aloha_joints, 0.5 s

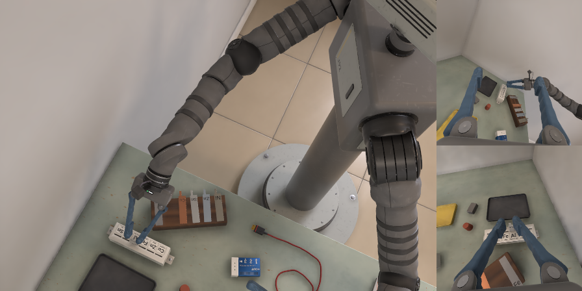R joints 63 -18 -66 47 -138 49 157, 631 342 915, 35 70 -62, 90 -43 2, 17. L joints -19 35 69 114 -96 84 -44, 383 567 1130, 93 -36 -7, -31 -86 40, 124. Camera 507 654 2315, -6 -37 -93, -100 2 6
[-0.330, 0.610, 1.197, 1.983, -1.678, 1.473, -0.774, 1.00, 1.092, -0.311, -1.152, 0.825, -2.404, 0.863, 2.746, 0.14]

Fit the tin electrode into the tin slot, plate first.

[-0.330, 0.610, 1.197, 1.983, -1.678, 1.473, -0.773, 1.00, 1.191, -0.045, -1.348, 1.212, -2.211, 0.961, 2.090, 0.14]
